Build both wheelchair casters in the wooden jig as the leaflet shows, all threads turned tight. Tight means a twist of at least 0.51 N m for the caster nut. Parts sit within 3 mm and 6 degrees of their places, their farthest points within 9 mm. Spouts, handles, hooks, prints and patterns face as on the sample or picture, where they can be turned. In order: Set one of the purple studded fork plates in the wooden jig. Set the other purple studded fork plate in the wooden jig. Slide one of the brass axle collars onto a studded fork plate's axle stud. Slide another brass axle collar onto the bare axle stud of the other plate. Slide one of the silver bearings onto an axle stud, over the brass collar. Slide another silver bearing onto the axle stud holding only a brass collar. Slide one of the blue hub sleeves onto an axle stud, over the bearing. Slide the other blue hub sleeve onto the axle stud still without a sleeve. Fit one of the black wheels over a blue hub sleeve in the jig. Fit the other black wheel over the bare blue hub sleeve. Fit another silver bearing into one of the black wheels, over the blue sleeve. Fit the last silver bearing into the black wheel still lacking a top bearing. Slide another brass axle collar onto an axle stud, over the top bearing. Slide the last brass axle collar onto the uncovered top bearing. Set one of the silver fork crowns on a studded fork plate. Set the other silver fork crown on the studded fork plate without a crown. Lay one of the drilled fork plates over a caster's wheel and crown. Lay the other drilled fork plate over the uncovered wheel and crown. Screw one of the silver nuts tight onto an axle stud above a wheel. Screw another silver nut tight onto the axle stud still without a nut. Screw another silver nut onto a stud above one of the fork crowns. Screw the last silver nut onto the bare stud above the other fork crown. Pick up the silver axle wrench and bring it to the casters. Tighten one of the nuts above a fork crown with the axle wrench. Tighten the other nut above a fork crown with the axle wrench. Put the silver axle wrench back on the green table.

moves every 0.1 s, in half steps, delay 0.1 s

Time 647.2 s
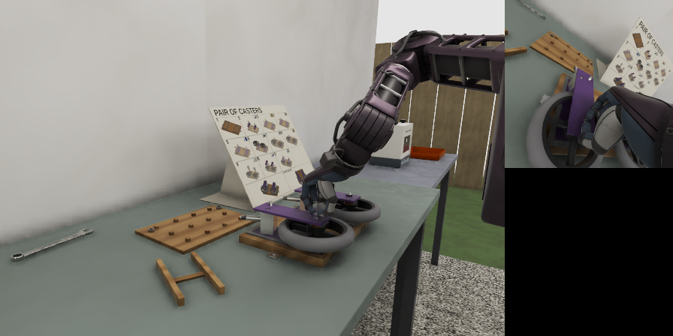C512 R535557407500600500448500586003t514527590i515548593m506538553r492535547l482535543e587480431

Rt500498500i500502500e493484495
Rt500496501i500504500
R500498496500482500500t500493501i499510499m500500501r500500501l500500501
R498500498500440500500t500497500i499508499m500499505r500498503l500499503
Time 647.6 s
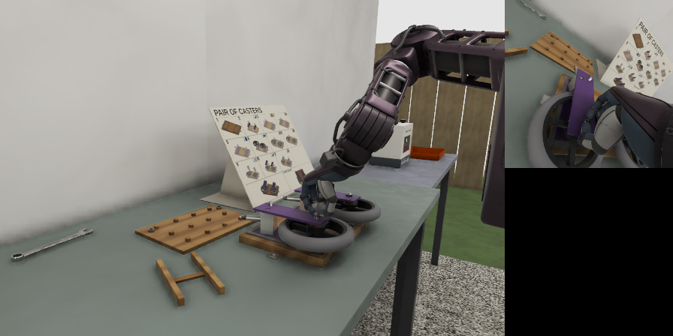C512 R535557406500600500448500585006t514525590i515549593m506538553r492535547l482535543e586478430

R498500498500404500500i499505499r500499505e591502524
R498500498500390500500i500500499m500500505r500499503l501499504e613526528
R498498498500392500500m500500505r500500502l501499503e604536521
R498498498500404502500i500499500r500500502l501499503e569522508
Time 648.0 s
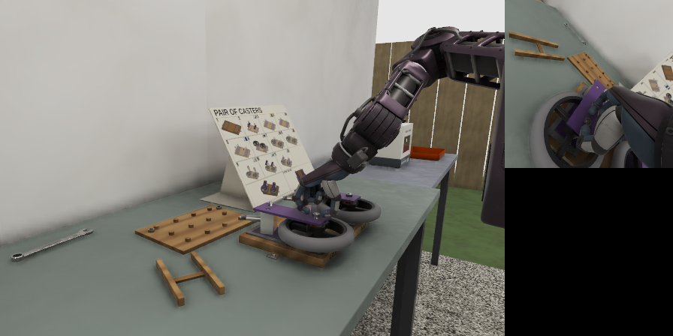C512 R535557406501600500410501544012t514522590i514557592m506537558r492534551l482534546e601480434

R496498498500416502500m500499503e534498501
R496500498500430500500r500500502e512484499
R496498498500440502500r500500502l500500501e491478495
R498500498500448502500e492480497
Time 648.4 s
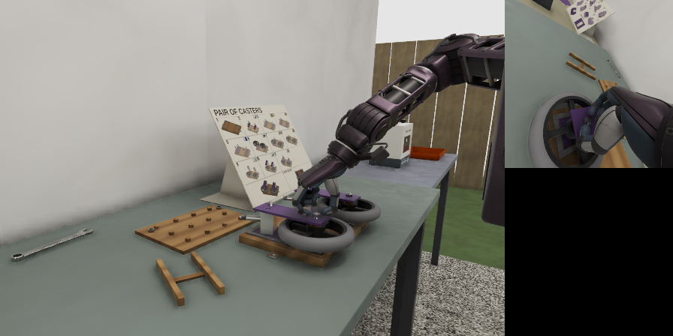C512 R535557406501600500401501485011t514522590i514556592m506536562r492534553l482533549e610481435

R498498498500452500500r500500502e494508501
R498500496500450500500r500500501e509542507
R500500496500444500500
R502500496500436500500
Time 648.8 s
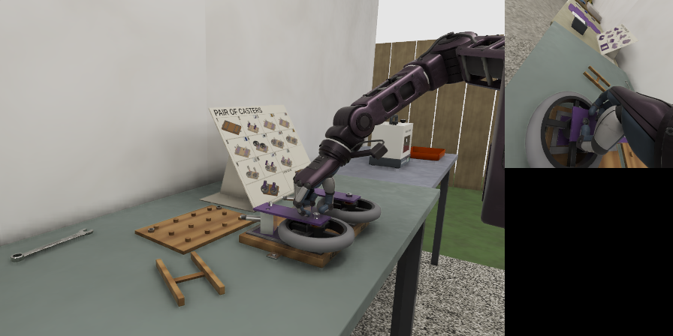C512 R534557406500600500413500451011t514522590i514556592m506536562r492534555l482533550e609482435

R501500494500424500500
R499500492500406500500
R499500494500394500500e431530494
R499500494500388500500e415508488
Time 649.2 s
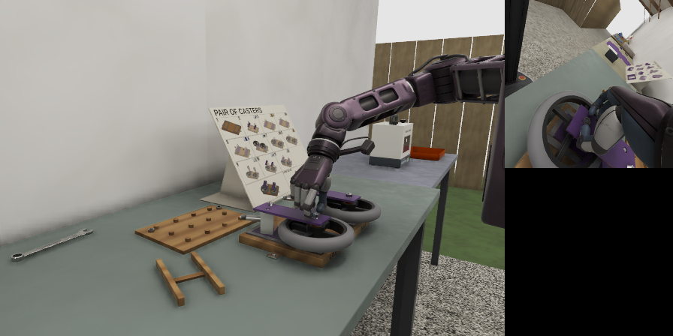C512 R534557405500600500451500413011t514522590i514556592m506536562r492534555l482533550e605493435

R501500494500384500500
R501500494500382500500
R504500496500400500500
R502498498502442500500e437436472
